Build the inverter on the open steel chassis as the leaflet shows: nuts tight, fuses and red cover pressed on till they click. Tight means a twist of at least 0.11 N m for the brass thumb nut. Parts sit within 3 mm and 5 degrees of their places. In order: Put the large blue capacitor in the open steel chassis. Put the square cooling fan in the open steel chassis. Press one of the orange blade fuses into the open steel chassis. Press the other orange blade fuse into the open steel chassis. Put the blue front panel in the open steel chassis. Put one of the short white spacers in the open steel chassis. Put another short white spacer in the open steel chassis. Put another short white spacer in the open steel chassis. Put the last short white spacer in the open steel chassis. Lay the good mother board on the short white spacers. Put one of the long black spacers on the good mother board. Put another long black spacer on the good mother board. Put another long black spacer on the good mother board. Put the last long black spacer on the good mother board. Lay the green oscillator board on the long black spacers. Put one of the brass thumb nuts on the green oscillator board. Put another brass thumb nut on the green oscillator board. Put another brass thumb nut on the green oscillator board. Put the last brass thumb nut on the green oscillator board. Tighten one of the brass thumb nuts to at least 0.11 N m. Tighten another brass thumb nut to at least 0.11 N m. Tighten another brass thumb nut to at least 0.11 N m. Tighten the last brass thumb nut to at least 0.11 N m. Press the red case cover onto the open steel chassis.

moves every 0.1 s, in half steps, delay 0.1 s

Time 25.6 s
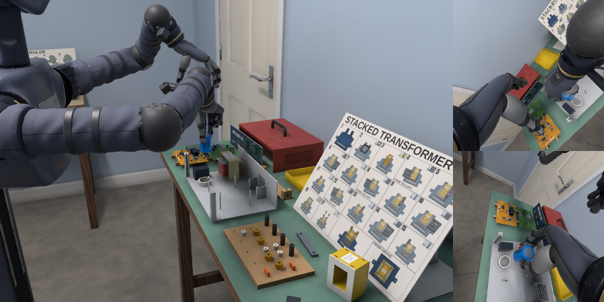C521 R482598541500600500517500599027t515524624i524565626m506566625r490543556l478542551e466557439 L476563559499599512400500492096t515512623i521394624m504394625r487393622l472396602e420548617

L490570592520500503500
L492584574516500500500
L495598554512500501500
L497596530
L498584510502500499500
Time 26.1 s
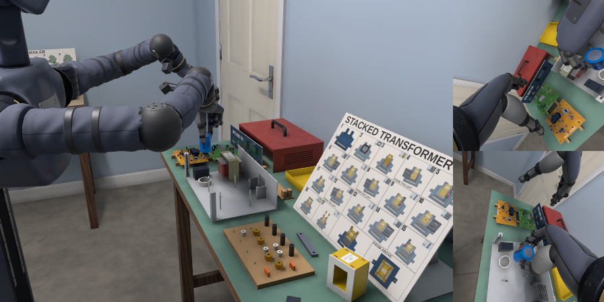C521 R482598541500600500517500599027t515524624i524565626m506566625r490543556l478542551e466557439 L474585582497596528400500492096t515512623i521394624m504394625r487393622l472396602e401557627

L500564500
L500546500
L498524500
hold
R500502500500506500500
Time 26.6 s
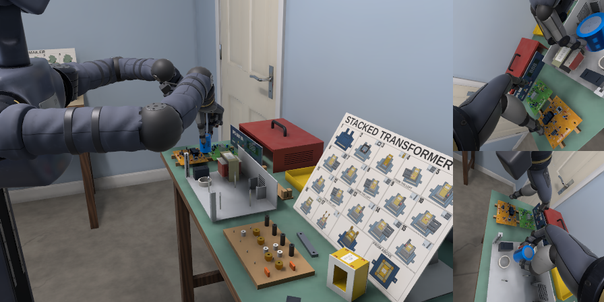C521 R482598541500600500517500599027t515524624i524565626m506566625r490543556l478542551e466557439 L474601584498596529400500492096t515512623i521394624m504394625r487393622l472396602e397561628

R499504498500514500500
R499506498500526500500
R499510498500536500500 L500500500
R499514498500544500500
R499516496500550500500
